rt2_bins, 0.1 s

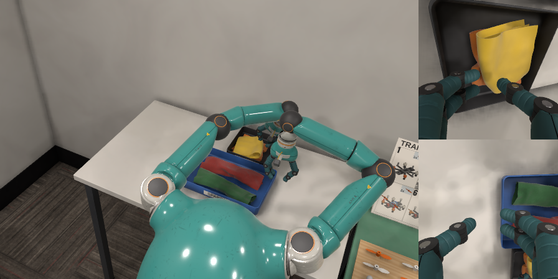R 397 -77 186, 0 0 -100, 1 100 0, 32, tips 0 -25 145, 12 24 147, -12 24 147. L 682 54 84, 21 34 -92, -1 94 35, 22, tips 0 20 146, 12 -19 146, -12 -19 146. Base. Camera -633 -229 1163, 71 29 -64, 41 -91 5

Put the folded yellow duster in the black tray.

0 128 128 128 128 128 128 192 128 128 128 128 128 128 128 128 128 128 128 130 126 128 128 211 128 128 128 128 128 128 128 128 128 128 128 128
